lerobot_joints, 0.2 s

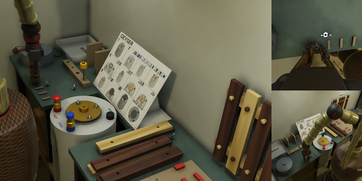R joints -58 16 43 97 -1 24 59, 288 409 27, 0 -1 -100, -1 -100 1, 20. Torso joints 262. Base. Camera 5 -1181 986, 40 75 -54, 90 -43 7
{"j1.pos": -57.9, "j2.pos": 15.6, "j3.pos": 43.4, "j4.pos": 97.0, "j5.pos": -0.7, "j6.pos": 24.0, "j7.pos": 58.9, "grip.pos": 15, "t1.pos": 261.6, "forward.pos": 0.0, "left.pos": 0.0, "turn_left.pos": 0.0}

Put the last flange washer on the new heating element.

{"j1.pos": -57.2, "j2.pos": 12.0, "j3.pos": 42.4, "j4.pos": 99.4, "j5.pos": -0.6, "j6.pos": 26.0, "j7.pos": 58.1, "grip.pos": 13, "t1.pos": 261.7, "forward.pos": 0.1, "left.pos": 0.0, "turn_left.pos": 0.0}
